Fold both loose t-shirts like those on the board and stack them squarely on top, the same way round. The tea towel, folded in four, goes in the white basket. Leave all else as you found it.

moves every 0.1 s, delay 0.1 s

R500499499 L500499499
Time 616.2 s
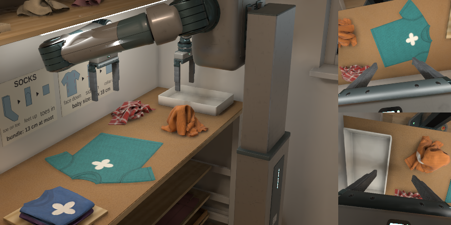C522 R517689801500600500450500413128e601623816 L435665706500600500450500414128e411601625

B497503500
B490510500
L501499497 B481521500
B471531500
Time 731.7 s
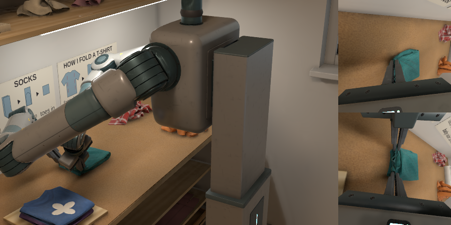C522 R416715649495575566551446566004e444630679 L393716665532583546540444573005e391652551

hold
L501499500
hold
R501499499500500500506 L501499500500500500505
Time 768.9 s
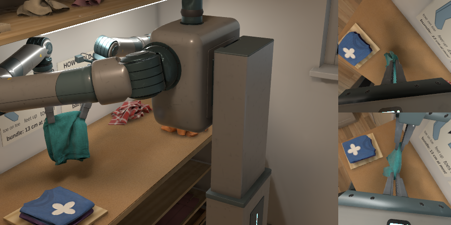C522 R419668656465592483456500590008e483622740 L394668645505600502456500590008e376614560

R496496505500486500500e507496506 L503497492500486500500
R496496505500487500500 L503497493500486500500
R497497506500488500500 L503498493499487500500
R497498505500489500500 L504498494499488500500
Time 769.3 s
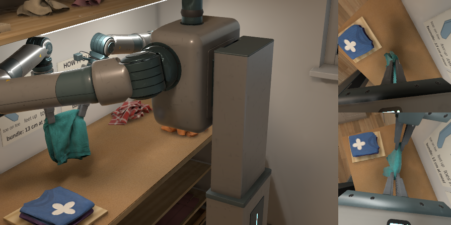C522 R417667658468592477442500581008e486620742 L394667642504600503442500581008e376614558

R497499505500489500500 L504498495500489500500
R498499504500490500500 L504498496500490500500
R498499504500491500500 L504499497500492500500
L503499498500495500500
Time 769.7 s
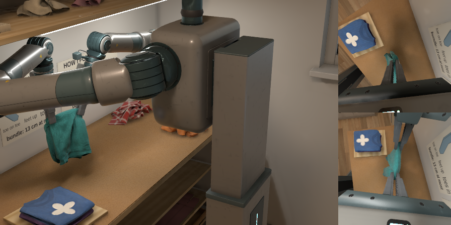C522 R416667660471592473432500573008e487620743 L395667641504600503432500573008e376614557

hold
hold
hold
hold
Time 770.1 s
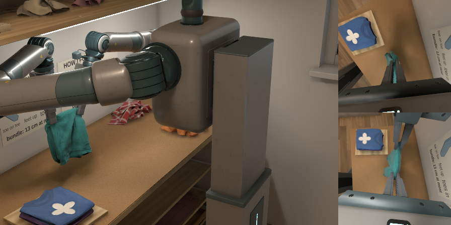C522 R416666660472592472430500571008e487620743 L396667641504600504430500571008e376614556

hold
R502499500 L502499500
L502499500500499500500
hold
L501499500
hold
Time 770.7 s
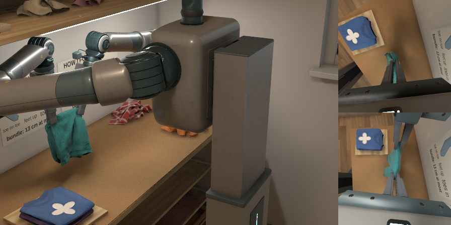C522 R416666660472592473430500571008e487620743 L396667641504600504429500571008e376614557

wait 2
B498503500
B494512500
B487524500
B481537500
